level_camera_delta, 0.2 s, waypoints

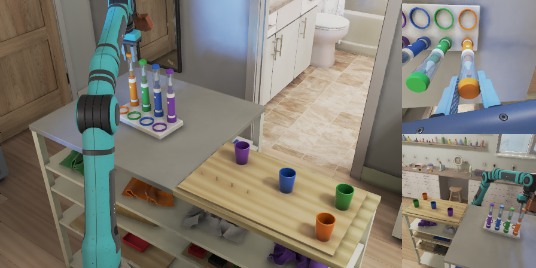R -295 733 1697, 5 99 11, -91 0 42, 29. Base. Camera 1856, -1 55 84, 100 1 0

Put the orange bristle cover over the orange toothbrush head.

R500508500500500500496 B500500500
